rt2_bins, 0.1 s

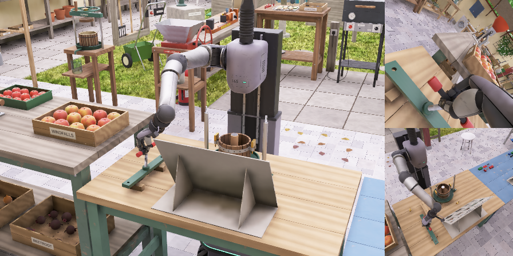R 619 -215 126, 0 0 -100, 0 -100 0, 0, tips 15 35 103, 17 42 104, 3 52 105, -11 46 103. Base. Camera 1987 661 938, -82 -40 -40, -43 90 -2

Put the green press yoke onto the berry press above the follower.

0 124 132 147 128 128 139 255 128 130 126 128 126 127 128 128 128 128 128 128 128 128 128
